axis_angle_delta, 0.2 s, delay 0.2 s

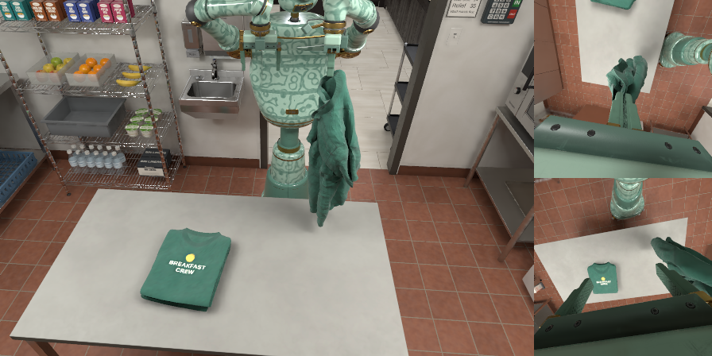R 388 -135 713, 0 0 -100, 0 100 0, 110. L 522 91 757, 17 0 -98, -97 18 -17, 3. Base. Camera 1647 -97 1297, -75 -1 -66, -1 100 0

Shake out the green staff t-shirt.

right position: 0.1 0.1 0.0
left position: 0.2 0.1 0.1; rotation: 0.99 0.14 -0.07 0.3; gripper: 0.0
base: 0.0 0.0 0.0
